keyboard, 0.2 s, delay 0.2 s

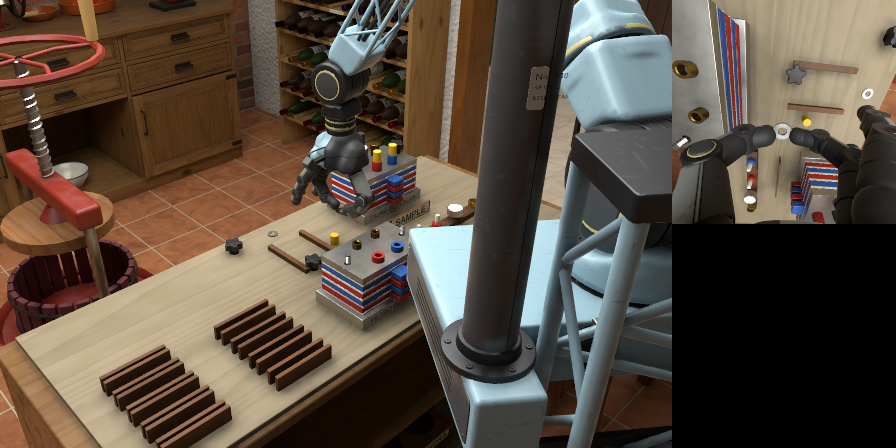R 3 674 1196, 0 100 1, -72 -1 69, 16, tips 0 -22 158, 30 102 173, 0 17 160, -30 100 173. Base. Camera 810, 0 51 86, 100 1 0

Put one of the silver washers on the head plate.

> d35 r13 s23 e1 x15
